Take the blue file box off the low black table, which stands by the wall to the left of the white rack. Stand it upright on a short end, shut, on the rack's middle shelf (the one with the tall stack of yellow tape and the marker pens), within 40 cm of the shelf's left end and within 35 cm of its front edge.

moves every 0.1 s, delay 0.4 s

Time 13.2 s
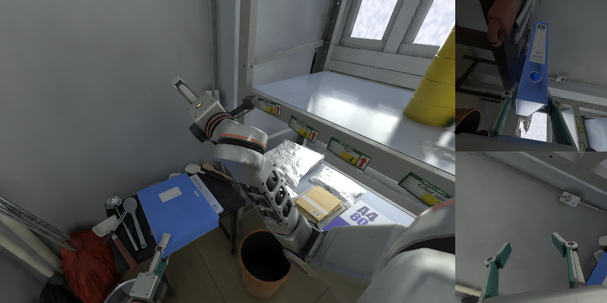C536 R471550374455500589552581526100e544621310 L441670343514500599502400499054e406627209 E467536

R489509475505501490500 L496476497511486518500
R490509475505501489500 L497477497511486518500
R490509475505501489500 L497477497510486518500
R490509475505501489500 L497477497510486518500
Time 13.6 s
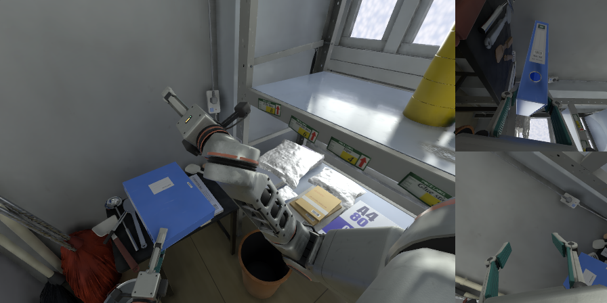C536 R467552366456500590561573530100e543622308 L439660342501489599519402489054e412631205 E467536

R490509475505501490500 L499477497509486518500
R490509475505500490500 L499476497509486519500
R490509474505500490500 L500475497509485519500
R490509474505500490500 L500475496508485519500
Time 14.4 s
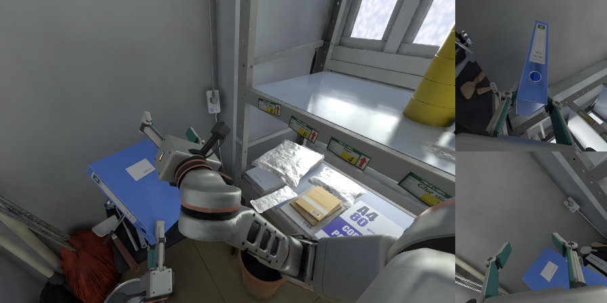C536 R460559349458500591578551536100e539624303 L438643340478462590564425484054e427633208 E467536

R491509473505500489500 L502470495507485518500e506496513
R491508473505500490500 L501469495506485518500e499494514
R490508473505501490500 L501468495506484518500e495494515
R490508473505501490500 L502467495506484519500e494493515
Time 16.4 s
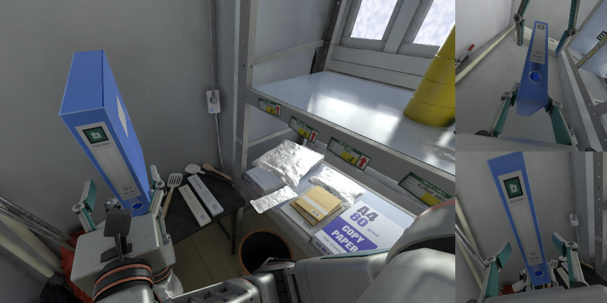C536 R442568323461499592592500539100e524623295 L439599331479415548592500540054e426626225 E467536

hold
hold
hold
hold
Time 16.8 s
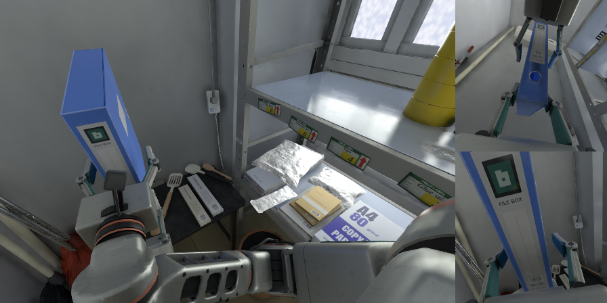C536 R438566332461499592592500539100e524619300 L439599331479415548592500540054e426626225 E467536

R500500500500500500460
R500500500500500500460
R500500500500500500460
R500500500500500500467
hold
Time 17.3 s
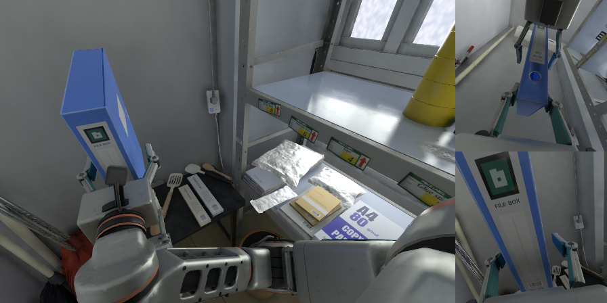C536 R438566333460499592592500540100e524619301 L439599331479415548592500540054e426626225 E467536

hold
L499499500501499499500
hold
L499499499501499499526
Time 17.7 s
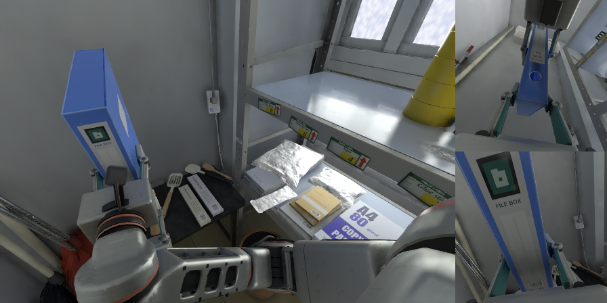C536 R438566333460499592592500540055e524619301 L439599331480415548592501539054e425626225 E467536

hold
hold
L500500500
hold
hold
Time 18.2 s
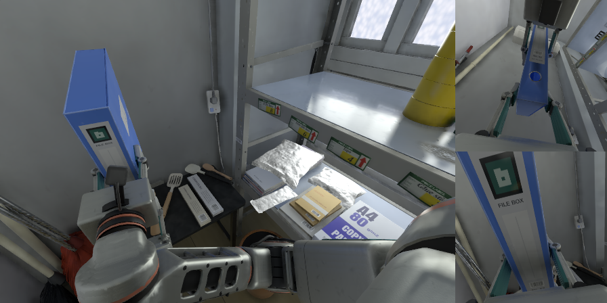C536 R438566333460499592592500540054e524619301 L439599331480415548592501540057e425626225 E467536

R502494500501501500500 L501505497500500500524
R506486502502503500500 L502513492
R514475506503506500500 L502524485
R524468511504510501500 L500534478
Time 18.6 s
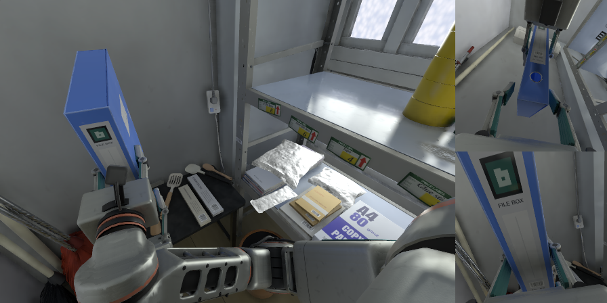C536 R438566333460499592592500540054e524619300 L439599331479415547592500540080e426626225 E467536

R534462516506514501500 L497538473
R544460520506517501500e490488510 L493538471
R549459523506519501500 L491531474
R553460525505520501500 L490524479
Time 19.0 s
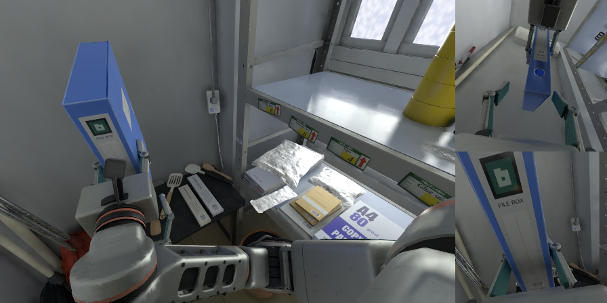C536 R442560335465497594594499535054e521618300 L440605327479415548592500540104e428627223 E467536

R554461526504520501500 L493516486
R556463526502520501500 L495509492
R557465527500520501500 L498503497
R557466527499520501500
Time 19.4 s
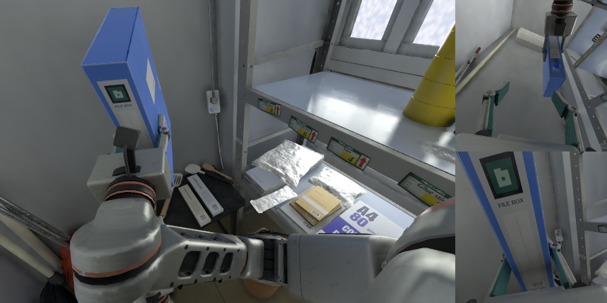C536 R457547342485491598599498515054e518614304 L437616318479415548592500540104e429630217 E467536

R557468527498520501500
R558470528497520502500e494478520
R559472529496519502500e495477522
R559474529495519503500e497475522
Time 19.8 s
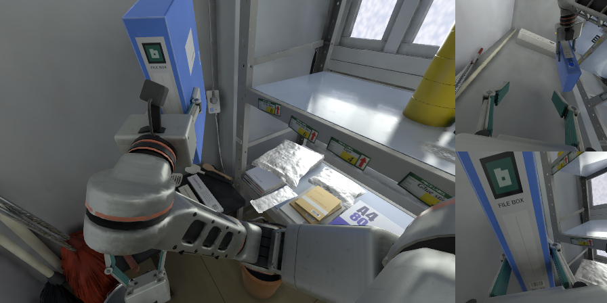C536 R478534352510491599599499490054e515609308 L436619316479415548592500540104e429631216 E467536

R558477530493519503500e497475522
R558479530493519503500
R558482531492519503500
R558484532493519503500
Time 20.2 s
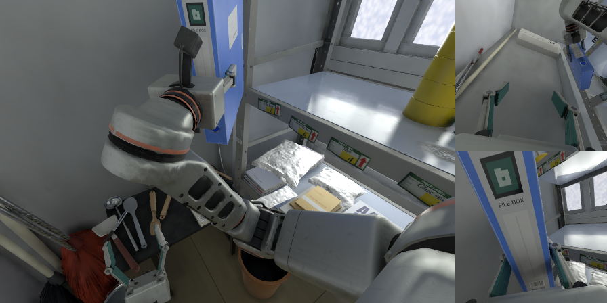C536 R497525361532498595595500468054e512602314 L436619316479415548592500540104e429631216 E467536

R559486532493519504500
R559488533494519504500
R559491534495519503500
R559494535496520503500
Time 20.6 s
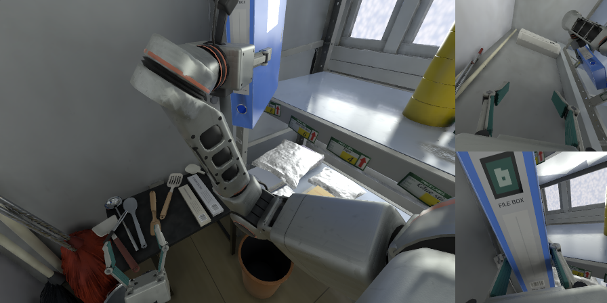C536 R514519370550507587587500450054e512593321 L436619316479415548592500540104e429630216 E467536

R560496535497519502500
R560497536499519501500
R558499535500516500500e540491524
R554502533501514500500e541495520
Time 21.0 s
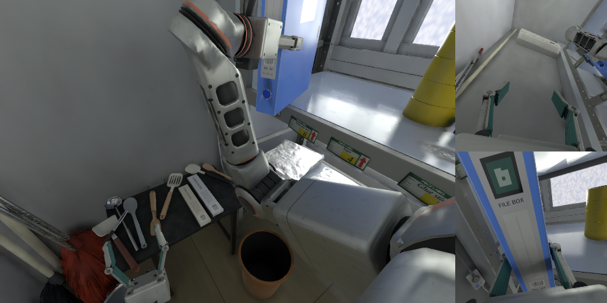C536 R533516381567515573574499432054e517586329 L436619316479415548592500540104e429631216 E467536

R547505529502510499500
R539506524502507499500
R530507519
R523507515501502499500
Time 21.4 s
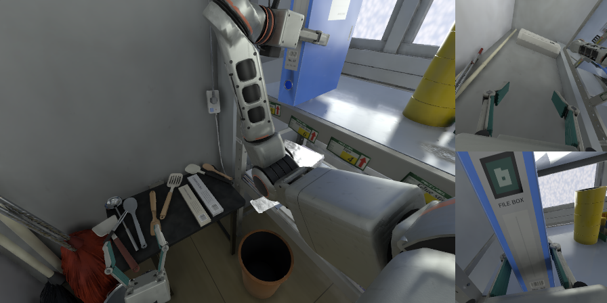C536 R553516393580517557558499419054e528582337 L436619316479415548592500540104e429631216 E467536

R515505510
R508503505
hold
hold
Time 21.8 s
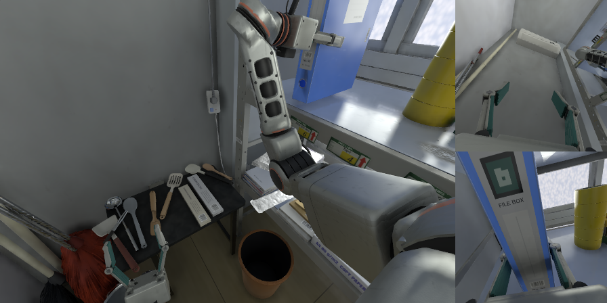C536 R564518400584516552553500415054e538583340 L436619316479415548592500540104e429630216 E467536

hold
R500500500
R500502500
R500503500
R500504500
R500504500
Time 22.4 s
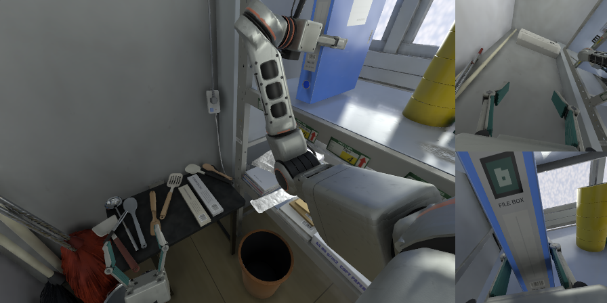C536 R566519401584516552553500415054e540584340 L436619316479415548592500540104e429630216 E467536

R500504500
R500504500
R500504500
R500504499
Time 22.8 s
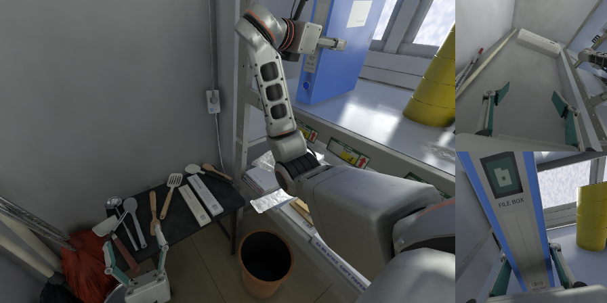C536 R566520401584516552553500415054e540585340 L436619316479415548592500540104e429630216 E467536

R499505500
R499499500
hold
hold
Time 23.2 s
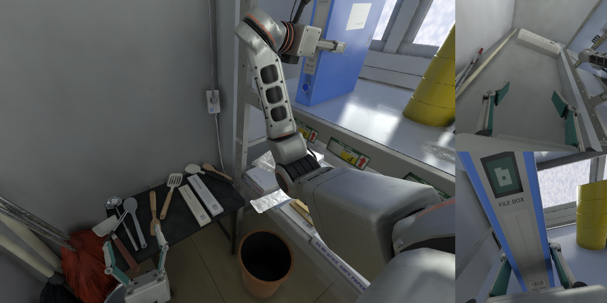C536 R567522402584515552553501415054e540586339 L436619317479415547592500540104e429631217 E467536

hold
hold
hold
R500500500500500500538
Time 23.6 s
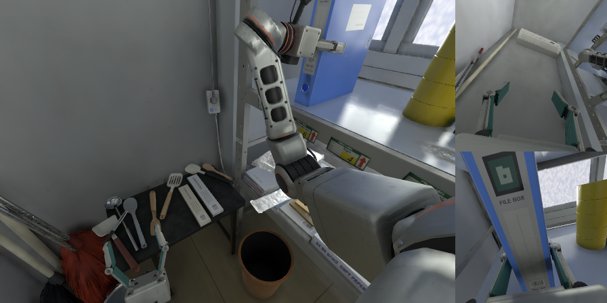C536 R566521401584516552553500415054e540586339 L436619316479415548592500540104e429630216 E467536

hold
hold
hold
hold
hold
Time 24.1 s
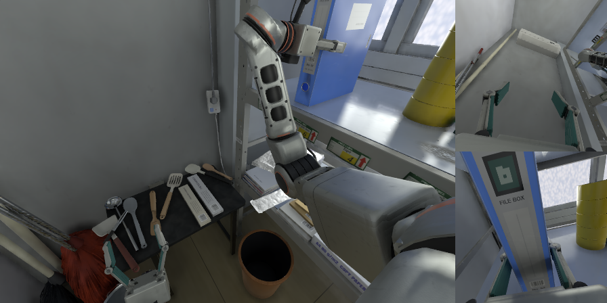C536 R566521401584516552553500415056e540585339 L436619316479415548592500540104e429630216 E467536

R495500497
R484500490
R470500481
R456500473
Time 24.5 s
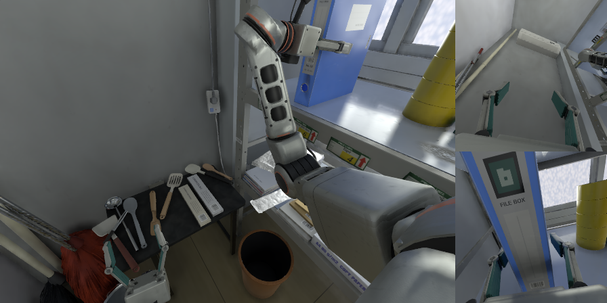C536 R566521401584516552553500415092e540585339 L436619316479415548592500540104e429630216 E467536

R448500467
R443500465
R446499466
R455499471
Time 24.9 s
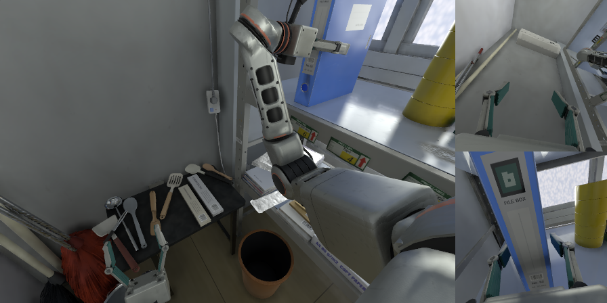C536 R561521398584516552553500415092e534586337 L436619316479415548592500540104e429630216 E467536

R469500479
R483500489
hold
hold
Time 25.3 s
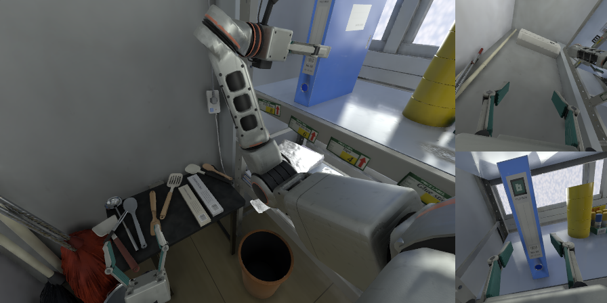C536 R543521387584515552553500415092e520586331 L436619316479415547592500540104e429630216 E467536

hold
R500500500
hold
hold
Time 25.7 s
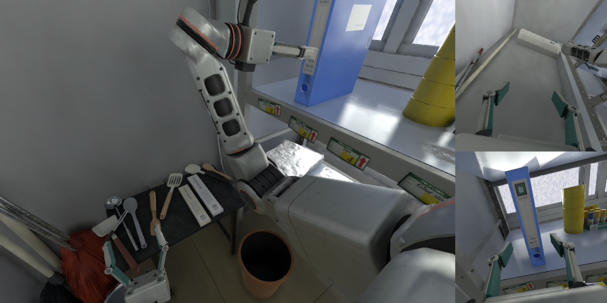C536 R537521383584516552553500415092e516586329 L436619316479415548592500540104e429630216 E467536

hold
hold
hold
hold
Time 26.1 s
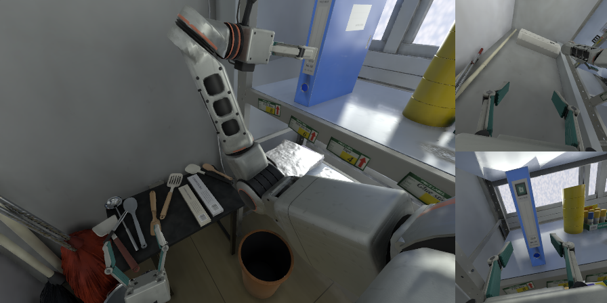C536 R537521383584516552553500415092e516586329 L436619316479415548592500540104e429630216 E467536

hold
hold
hold
hold
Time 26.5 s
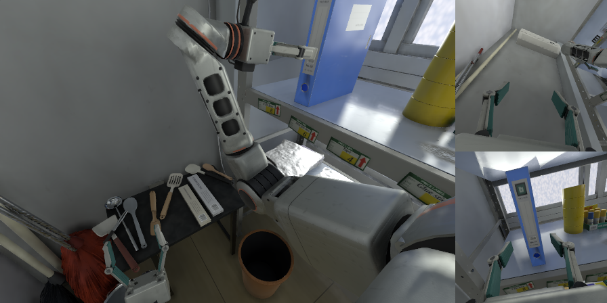C536 R537521383584516552553500415092e516586329 L436619316479415548592500540104e429630216 E467536

done
